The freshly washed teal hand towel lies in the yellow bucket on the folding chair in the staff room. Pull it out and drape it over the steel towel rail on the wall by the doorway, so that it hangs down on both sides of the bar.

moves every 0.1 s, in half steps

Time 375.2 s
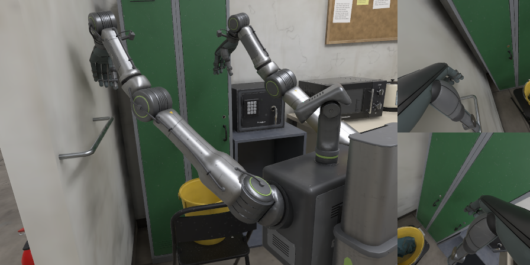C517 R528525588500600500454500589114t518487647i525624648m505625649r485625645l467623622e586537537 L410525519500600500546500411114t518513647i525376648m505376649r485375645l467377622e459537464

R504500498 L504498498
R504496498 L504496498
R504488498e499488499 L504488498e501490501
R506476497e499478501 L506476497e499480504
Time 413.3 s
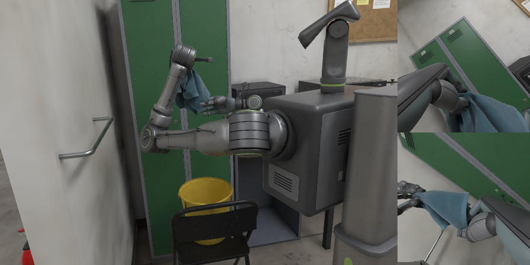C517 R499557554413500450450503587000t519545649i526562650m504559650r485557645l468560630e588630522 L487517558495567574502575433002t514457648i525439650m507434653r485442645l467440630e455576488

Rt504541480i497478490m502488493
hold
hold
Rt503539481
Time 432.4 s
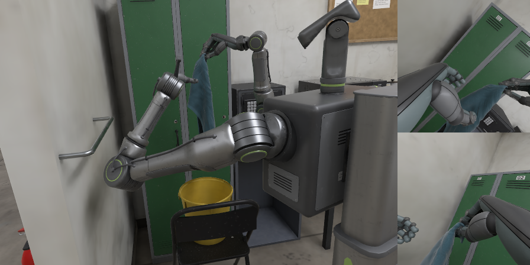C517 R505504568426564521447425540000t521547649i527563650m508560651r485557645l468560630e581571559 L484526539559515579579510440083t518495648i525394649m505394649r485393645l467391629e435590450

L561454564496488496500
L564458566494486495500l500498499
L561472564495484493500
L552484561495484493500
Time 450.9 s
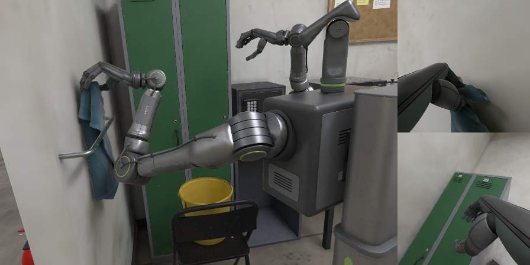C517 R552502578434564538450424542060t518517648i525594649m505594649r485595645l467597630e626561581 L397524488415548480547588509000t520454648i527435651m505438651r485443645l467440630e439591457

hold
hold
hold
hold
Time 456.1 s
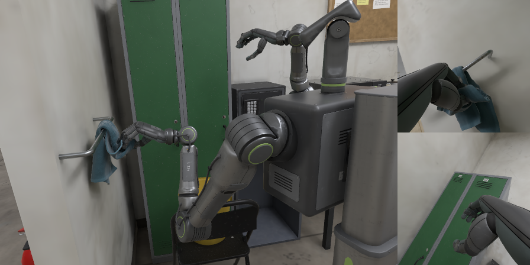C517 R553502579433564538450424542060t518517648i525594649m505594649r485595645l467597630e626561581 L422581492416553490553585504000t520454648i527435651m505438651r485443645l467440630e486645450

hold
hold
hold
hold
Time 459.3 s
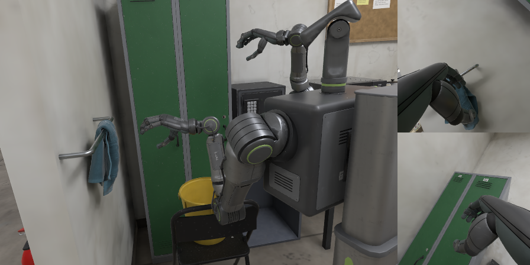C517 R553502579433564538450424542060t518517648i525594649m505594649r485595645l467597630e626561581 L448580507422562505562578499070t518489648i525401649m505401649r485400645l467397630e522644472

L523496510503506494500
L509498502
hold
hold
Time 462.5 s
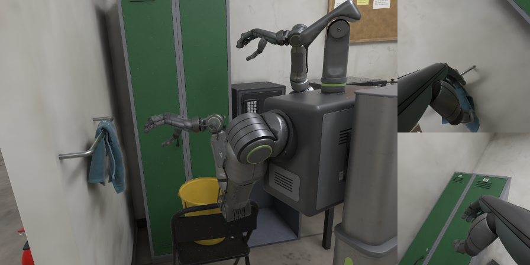C517 R553502579433564538451424542060t518517648i525594649m505594649r485595645l467597630e626561581 L451579509424564508564577498070t518489648i525401649m505401649r485400645l467397630e526643474

hold
hold
hold
hold
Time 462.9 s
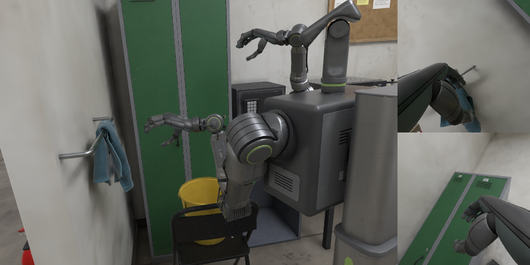C517 R553502579433564538451424542060t518517648i525594649m505594649r485595645l467597630e626561581 L451579509424564508564577498070t518489648i525401649m505401649r485400645l467397630e526643474

hold
hold
hold
hold
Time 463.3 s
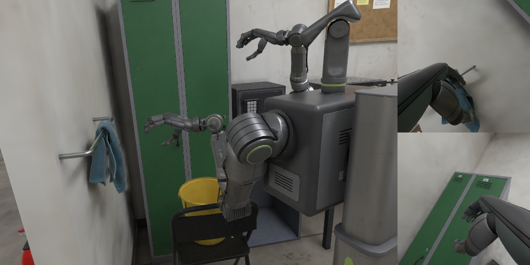C517 R553502579433564538451424542060t518517648i525594649m505594649r485595645l467597630e626561581 L451579509424564508564577498070t518489648i525401649m505401649r485400645l467397630e526643474

hold
hold
hold
hold
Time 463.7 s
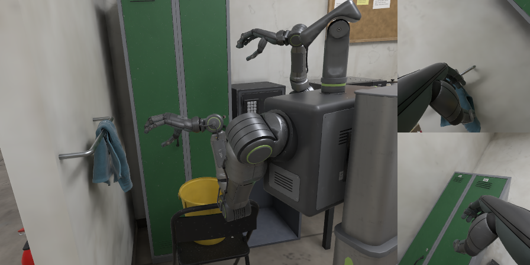C517 R553502579433564538451424542060t518517648i525594649m505594649r485595645l467597630e626561581 L451579509424564508564577498070t518489648i525401649m505401649r485400645l467397630e526643474

hold
hold
hold
hold
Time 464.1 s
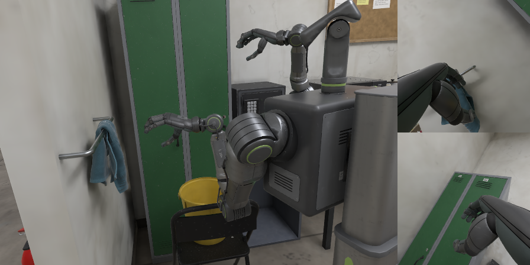C517 R553502579433564538451424542060t518517648i525594649m505594649r485595645l467597630e626561581 L451579509424564508564577498070t518489648i525401649m505401649r485400645l467397630e526643474

hold
hold
hold
hold
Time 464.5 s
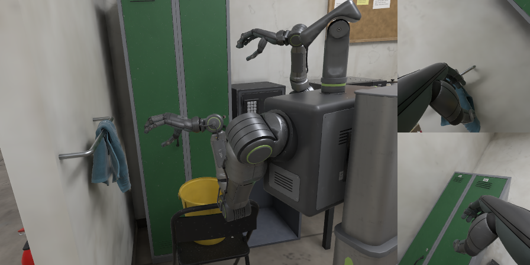C517 R553502579433564538451424542060t518517648i525594649m505594649r485595645l467597630e626561581 L451579509424564508564577498070t518489648i525401649m505401649r485400645l467397630e526643474

hold
hold
hold
hold
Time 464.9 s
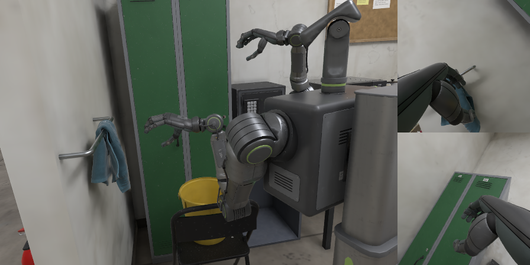C517 R553502579433564538451424542060t518517648i525594649m505594649r485595645l467597630e626561581 L451579509424564508564577498070t518489648i525401649m505401649r485400645l467397630e526643474

hold
hold
hold
hold
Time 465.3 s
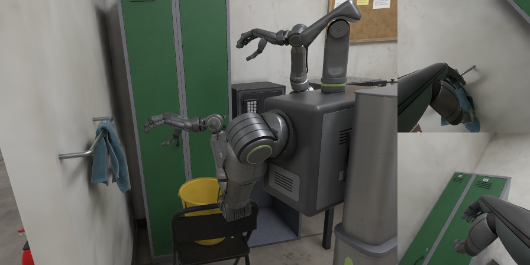C517 R553502579433564538451424542060t518517648i525594649m505594649r485595645l467597630e626561581 L451579509424564508564577498070t518489648i525401649m505401649r485400645l467397630e526643474

done
